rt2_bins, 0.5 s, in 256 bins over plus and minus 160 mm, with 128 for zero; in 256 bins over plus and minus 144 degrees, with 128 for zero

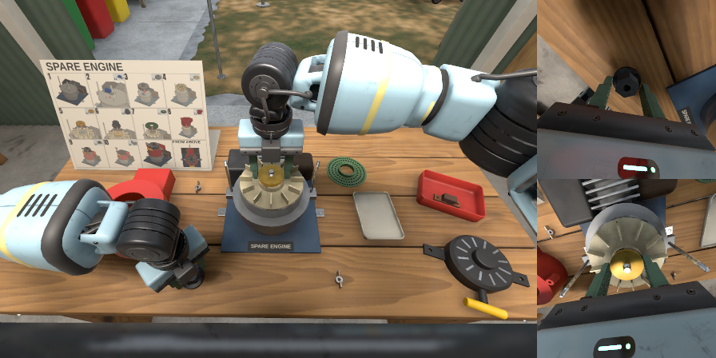R 494 -5 168, 0 -1 -100, 0 -100 1, 55. L 327 170 31, 0 1 -100, 70 -72 0, 48. Base. Head 0 52. Camera 180 0 545, 62 0 -79, 0 -100 0

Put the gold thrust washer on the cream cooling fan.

0 128 128 127 128 128 128 92 129 128 126 128 128 128 204 128 128 128 128 128
